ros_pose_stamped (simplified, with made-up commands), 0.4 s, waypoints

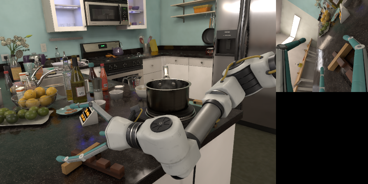R 636 211 108, 94 30 -18, -17 -5 -98, 158, tips 0 -73 200, 79 46 200, -80 46 199. Base. Camera 100 392 371, 76 -58 -28, -62 -79 -5
pose: {position: {x: 0.6358, y: 0.2107, z: 0.1081}, orientation: {x: -0.619, y: 0.456, z: -0.376, w: 0.517}}
gripper: {position: 0.1584}
thumb: {thumb_x: 0.0000, thumb_y: -0.0727, thumb_z: 0.1997}
index: {index_x: 0.0793, index_y: 0.0459, index_z: 0.1998}
middle: {middle_x: -0.0801, middle_y: 0.0462, middle_z: 0.1994}
base: {forward: 0.0000, left: 0.0000, turn_left: 0.000}

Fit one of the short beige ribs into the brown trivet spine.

pose: {position: {x: 0.6493, y: 0.2146, z: 0.1084}, orientation: {x: -0.706, y: 0.514, z: -0.289, w: 0.393}}
gripper: {position: 0.1286}
thumb: {thumb_x: 0.0000, thumb_y: -0.0602, thumb_z: 0.2002}
index: {index_x: 0.0685, index_y: 0.0399, index_z: 0.2022}
middle: {middle_x: -0.0691, middle_y: 0.0393, middle_z: 0.2018}
base: {forward: -0.0001, left: 0.0000, turn_left: 0.000}
